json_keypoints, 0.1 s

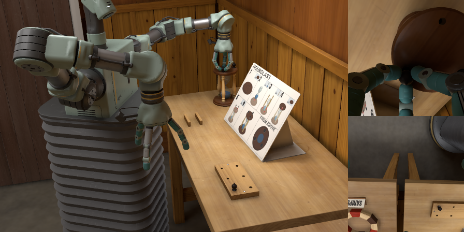R 360 -376 1119, 0 0 -100, 0 100 0, 142, tips 0 -82 147, 71 41 147, -71 41 147. L 335 677 1002, -4 3 -100, -1 100 3, 14, tips 0 16 146, 14 -7 146, -12 -7 145. Base. Camera 751 -1375 1710, -29 86 -42, 95 29 -6
{"right": {"points": [360.5, -376.1, 1239.2, 360.3, -457.0, 1119.0, 360.3, -294.9, 1119.3], "thumb": [0.0, -81.8, 146.7], "index": [70.7, 40.8, 146.7], "middle": [-70.7, 40.8, 146.7]}, "left": {"points": [339.6, 673.2, 1121.6, 334.7, 694.0, 1002.2, 334.9, 659.5, 1001.2], "thumb": [0.0, 15.8, 146.2], "index": [14.0, -6.8, 146.0], "middle": [-12.5, -7.0, 145.4]}, "base": [0.0, 0.0, 0.000]}

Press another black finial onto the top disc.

{"right": {"points": [360.7, -375.4, 1239.3, 360.5, -456.4, 1119.2, 360.5, -294.3, 1119.3]}, "left": {"points": [339.7, 673.6, 1123.7, 334.7, 696.8, 1004.4, 334.9, 657.2, 1003.3], "thumb": [0.0, 18.8, 145.2], "index": [17.0, -8.8, 145.0], "middle": [-15.5, -9.0, 144.4]}}
